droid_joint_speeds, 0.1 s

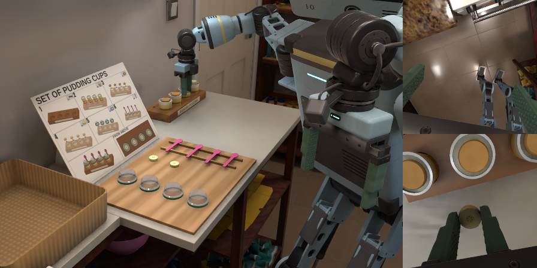R joints 88 119 -86 95 99 -75 34, 172 -710 968, -1 0 -100, -86 -51 1, 27. L joints -16 140 40 80 129 -91 22, 507 362 1225, 0 0 -100, 0 -100 0, 110. Torso joints 464. Base. Camera 970 736 1560, -47 -77 -43, -86 51 2

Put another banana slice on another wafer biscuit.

[-0.02, -0.18, -0.04, -0.94, 0.18, -0.14, -0.78, 0.76, 0.00, 0.00, 0.00, 0.00, 0.00, 0.00, 0.00, 0.00, 0.000, 0.000, 0.000, 0.00]
